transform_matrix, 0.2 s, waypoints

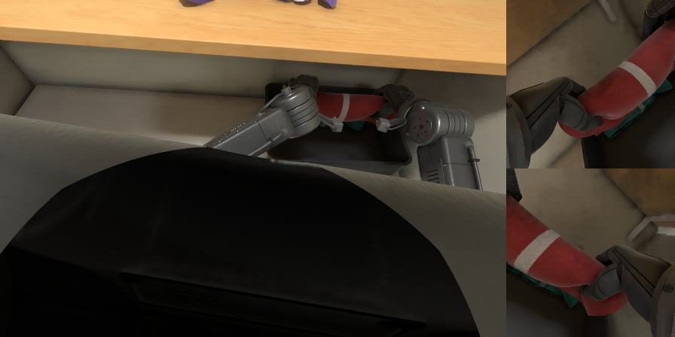R 605 -245 176, 42 13 -90, 90 6 43, 20, tips 13 22 104, 18 55 106, 4 55 105, -11 50 102, -23 51 92. L 587 -76 179, 43 -14 -89, -89 8 -44, 21, tips 14 -21 105, 18 -55 105, 4 -54 105, -11 -49 103, -23 -50 92. Base. Camera 119 20 590, 52 2 -85, 14 -99 7
right matrix: -0.112 0.898 0.425 0.605 0.989 0.061 0.131 -0.245 0.092 0.435 -0.896 0.176; gripper: 0.020; thumb: 0.013 0.022 0.104; index: 0.018 0.055 0.106; middle: 0.004 0.055 0.105; ring: -0.011 0.050 0.102; little: -0.023 0.051 0.092
left matrix: -0.135 -0.895 0.426 0.587 -0.987 0.082 -0.140 -0.076 0.090 -0.439 -0.894 0.179; gripper: 0.021; thumb: 0.014 -0.021 0.105; index: 0.018 -0.055 0.105; middle: 0.004 -0.054 0.105; ring: -0.011 -0.049 0.103; little: -0.023 -0.050 0.092
base: 0.000 0.000 0.000

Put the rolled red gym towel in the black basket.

right matrix: -0.111 0.897 0.427 0.605 0.989 0.060 0.132 -0.251 0.092 0.438 -0.894 0.147; gripper: 0.017; thumb: 0.013 0.025 0.105; index: 0.017 0.054 0.105; middle: 0.004 0.056 0.106; ring: -0.011 0.050 0.103
left matrix: -0.140 -0.895 0.423 0.583 -0.986 0.086 -0.145 -0.081 0.093 -0.437 -0.895 0.149; gripper: 0.016; thumb: 0.013 -0.024 0.105; index: 0.018 -0.053 0.105; ring: -0.011 -0.049 0.102; little: -0.023 -0.051 0.092
